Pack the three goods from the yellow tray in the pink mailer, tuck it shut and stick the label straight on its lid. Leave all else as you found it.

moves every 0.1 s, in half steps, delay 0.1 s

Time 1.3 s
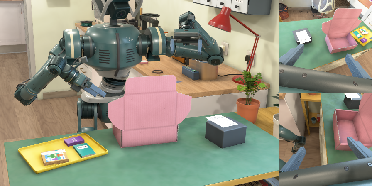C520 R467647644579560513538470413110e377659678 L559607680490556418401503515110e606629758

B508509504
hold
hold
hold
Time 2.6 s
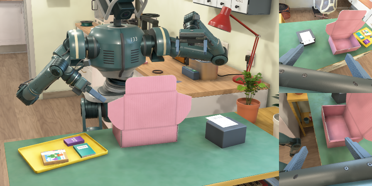C520 R467648633578563501520477405099e381658675 L563607678491556417401503514110e611629757

R453516417517556511500
R453516417515556509500
R454516418514554511500
R454516418516554512500
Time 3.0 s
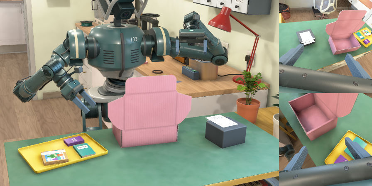C520 R457652615569569480482489402099e378654675 L563607678491556417401503514110e611629757

R452516418517556511500
R451516420517556511500
R450516422516554512500e524490473
R451516423514554511500
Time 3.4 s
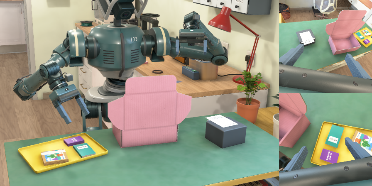C520 R446655597551578464445498417099e379650670 L563607678491556417401503514110e611629757

R451516423514556511500
R451516423516556512500
R452520426517554511500
R454532429515550509500
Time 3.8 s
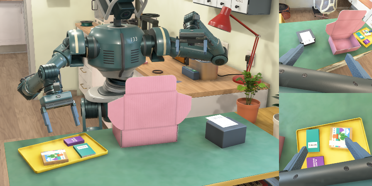C520 R436659581529586458416501445099e386647663 L563607678491556417401503514110e611629757

R458544439513546510500
R474546463507530507500
R491540485
R499526497
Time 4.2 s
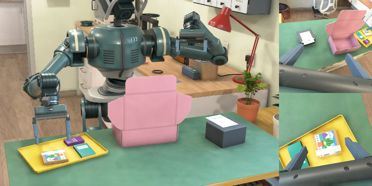C520 R429667570513591460405500470099e394644657 L563607678491556417401503514110e611629757

hold
hold
hold
R501514498500498500500
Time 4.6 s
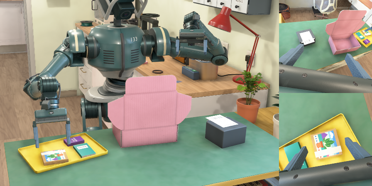C520 R429670570513591460405500470099e394645658 L563607678491556417401503514110e611629757

R505530496500494500500
R505538496500494500500
R504538498500494500500
R503534499
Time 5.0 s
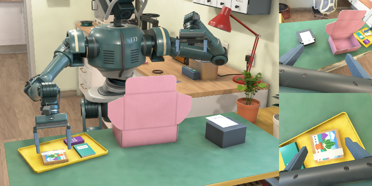C520 R429676570514591460406500467099e394646658 L563607678491556417401503514110e611629757

R503526499
R502520501
R500516500
hold
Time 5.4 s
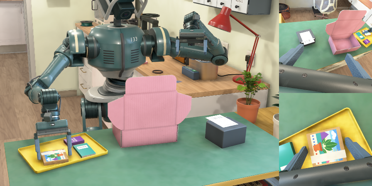C520 R430681570515591460406500466099e395648659 L563607678491556417401503514110e611629757

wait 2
R500500500
R500498500499500502497
R500496500
R498496499500500500497
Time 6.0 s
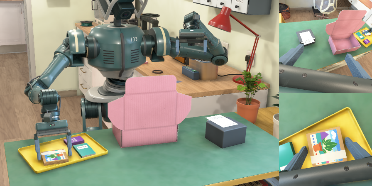C520 R430681570515591460406500466096e395649659 L563607678491556417401503514110e611629757

R498498499
R500500500500500500497
hold
R500500500500500500497
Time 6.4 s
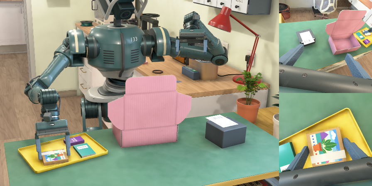C520 R430681569515591460406500466090e394648659 L563607678491556417401503514110e611629757

hold
R500500500500500500497
hold
hold
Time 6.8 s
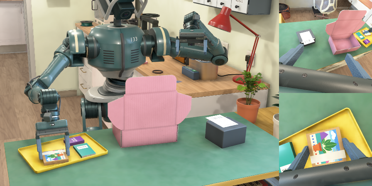C520 R430681569515591460406500466086e394648659 L563607678491556417401503514110e611629757

hold
R502478501
R505458508
R525446532500502493500e492502505
R546448559500504488500
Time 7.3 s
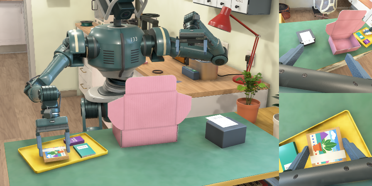C520 R430676570515591460406500466085e394647659 L563607678491556417401503514110e611629757

R563460581501504487500
R571474591500504488500
R574476593501504491500
R575468591501504494500
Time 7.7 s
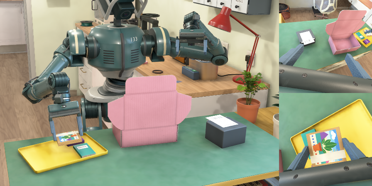C520 R442668586521589460406508468085e391651663 L563607678491556417401503514110e611629757

R581464586
R590464579502502501500e534490476
R599470564501502503500e539466460
R606478549501502503500e548450452
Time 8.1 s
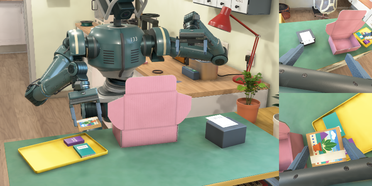C520 R459660604522589459405510470085e395652661 L563607678491556417401503514110e611629757

R613484537501502506500e564444450
R614490528500502507500e579440452
R618496522500502507500e596454463
R619498517501500506500e602456472
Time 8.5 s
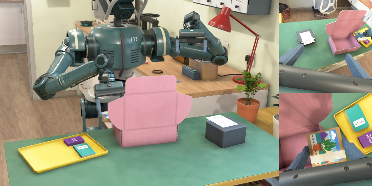C520 R483657612517590459404506472085e408641651 L563607678491556417401503514110e611629757

R615504515501500506500e605462483
R605510513499502506500
R575520509
R540526504499500502500
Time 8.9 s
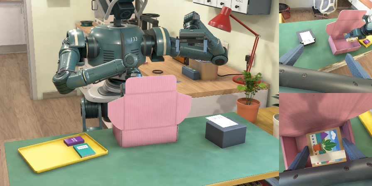C520 R507658615512591459404501474085e431633647 L563607678491556417401503513110e611629757

R513520501
hold
hold
hold
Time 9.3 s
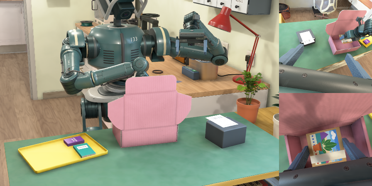C520 R512662616511591459404500474085e436634648 L563607678491556417401503514110e611629757

hold
hold
R500516500
R502532501
R501548503
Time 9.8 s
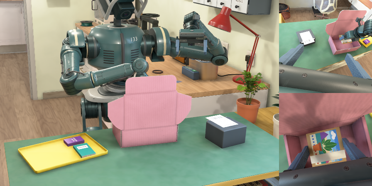C520 R512664616511591459404500474085e435635648 L563607678491556417401503514110e611629757

R501556503
R501556503
R501548503
R500536500500498500500
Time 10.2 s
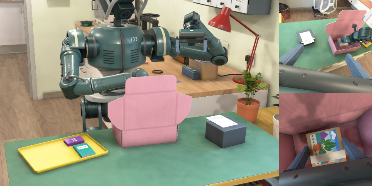C520 R513675617511591459403500474085e434640650 L563607678491556417401503514110e611629757

R500526500
R500518500
R500514500500500500509
R500508500
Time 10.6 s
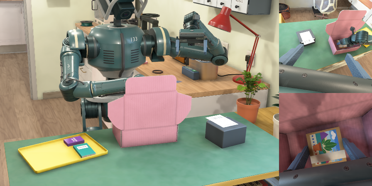C520 R513680617511591459404500473086e433643651 L563607678491556417401503514110e611629757

hold
hold
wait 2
R500480500
R498458499
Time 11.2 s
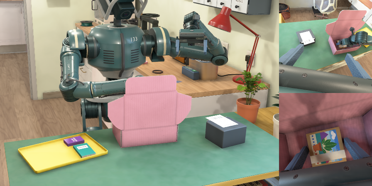C520 R513681617511591459404500473094e433643651 L563607678491556417401503514110e611629757

R491430499
R477414495501498498473
R449416487499494497500
R423434480498492496500
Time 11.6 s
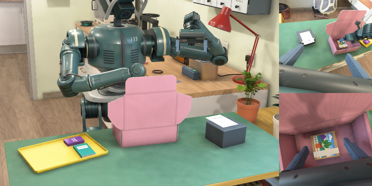C520 R509665616513590459404501472087e432638648 L563607678491556417401503514110e611629757

R403460478498490496500
R394480474498490496500
R392494473498490496500
R394500470498488496500
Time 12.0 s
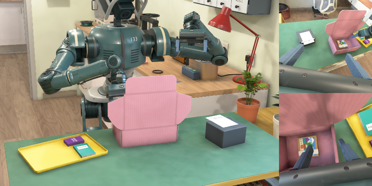C520 R488658611518589458406503465067e413635648 L563607678490556417401503514110e611629757

R398506460499488497500
R402512449498488499500
R414516433501492503500
R426518421503494507500
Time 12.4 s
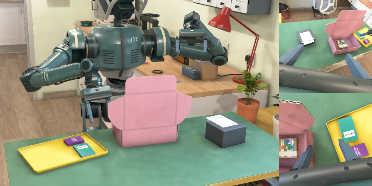C520 R467659602524588459410504457067e392635655 L563607678490556417401503514110e611629757

R439526420505496508500
R449536431504496509500
R470542458503498507500
R489538484
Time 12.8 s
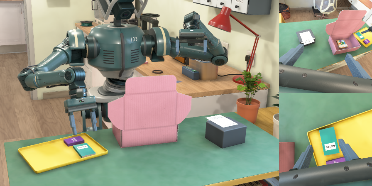C520 R454665586520590462411501454067e389634656 L563607678491556417401503514110e611629757

R498524499
hold
R500502500
hold
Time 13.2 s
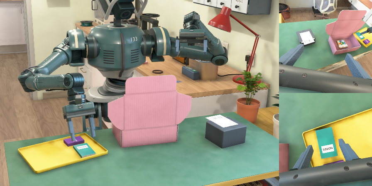C520 R454669585520591463411500454067e390635656 L563607678491556417401503514110e611629757

R500502500
R502514497
R504530493
R505538491
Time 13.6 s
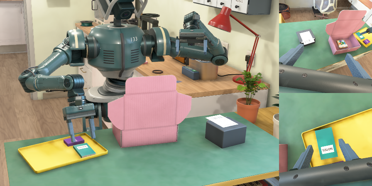C520 R454672585520591463411500454067e390636656 L563607678491556417401503514110e611629757

R504538493
R502534497
R501526498
R500514500
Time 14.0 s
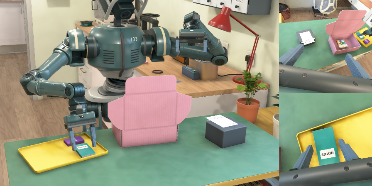C520 R455679584520591463411500454067e391639657 L563607678491556417401503514110e611629757

hold
hold
R500500500500500500497
R500500500500500500496
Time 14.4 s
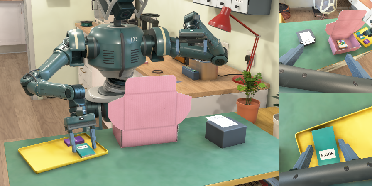C520 R455680584520591463411500454067e391640657 L563607678491556417401503514110e611629757

R500500500500500500497
hold
R500500500500500500497
hold
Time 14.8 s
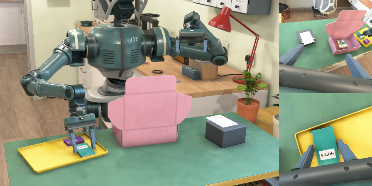C520 R455680584520591463411500454059e391640657 L563607678491556417401503514110e611629757

R500500500500500500497
hold
R500500500500500500497
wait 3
R500478500
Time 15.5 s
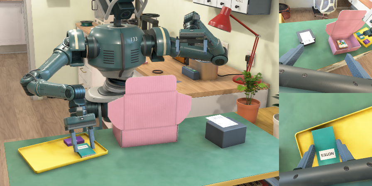C520 R455680584520591463411500454055e391640657 L563607678491556417401503514110e611629757

R503456507
R518444532502504501500
R534444563505508503500
R548448586505510503500
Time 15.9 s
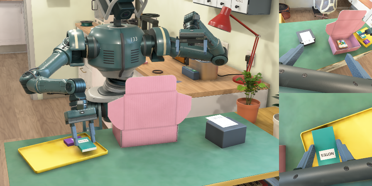C520 R456673586519591463411500455055e391637656 L563607678491556417401503514110e611629757

R555452593504512500500
R562450590503512499500
R571446579500510500500
R590456563500510500500
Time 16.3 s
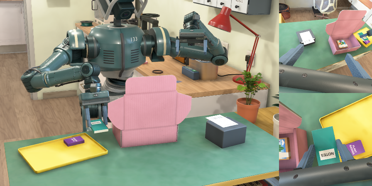C520 R467662605515592464407501462055e394635654 L563607678491556417401503514110e611629757

R605472546498508499500
R616486529498508499500
R619496520496508500500
R620506515496508500500
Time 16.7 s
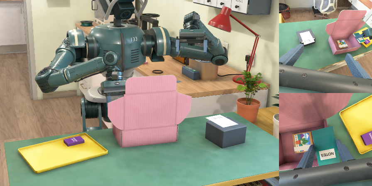C520 R489655615513592462405500469055e413633648 L563607678491556417401503514110e611629757

R608514512497506498500
R573524508
R538530503498502499500
R514522500
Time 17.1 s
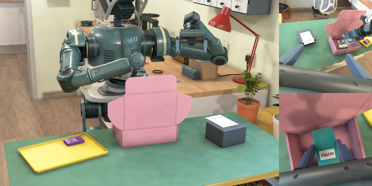C520 R510658618511591460404500473055e433632647 L563607678491556417401503513110e611629757

hold
hold
hold
hold
hold
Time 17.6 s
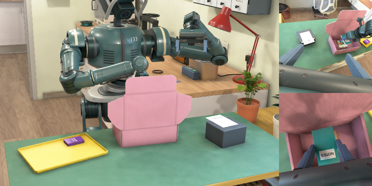C520 R512661618511591459404500474055e435633648 L563607678491556417401503514110e611629757

R500520500
R500540500
R499554502
R500554500
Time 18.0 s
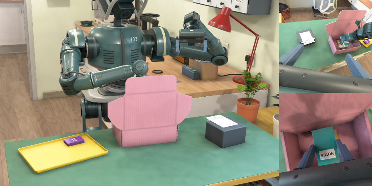C520 R512667618511591459404500473055e434635648 L563607678491556417401503514110e611629757

R499546502
R500534500
R500524500
R500518500500498500510
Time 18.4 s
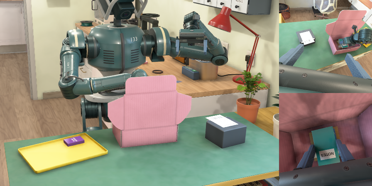C520 R512676618511591459404500474055e433640649 L563607678491556417401503514110e611629757

hold
R500502500500500500500
R500500500
hold
hold
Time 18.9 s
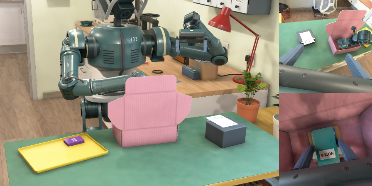C520 R512677618511591459404500473065e433641650 L563607678491556417401503514110e611629757

R500482500
R497460501
R486434496500498500500
R468420492500496500515e477470488
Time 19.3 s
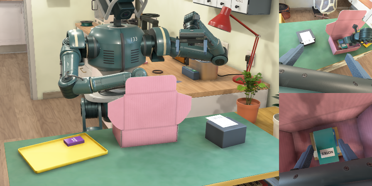C520 R512672618511591459404500473065e433639649 L563607678491556417401503514110e611629757

R440430484498492499500e447480491
R412452479499488497500
R398474475499488497500
R394490474498488499500
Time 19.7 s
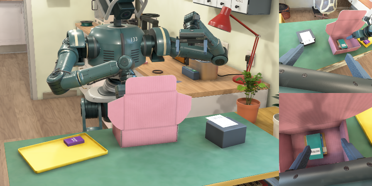C520 R497658615516590459406501466080e422635647 L563607678491556417401503514110e611629757

R394500474498486499500
R393504476501486498500
R391510479500488500500
R390514484500488500500
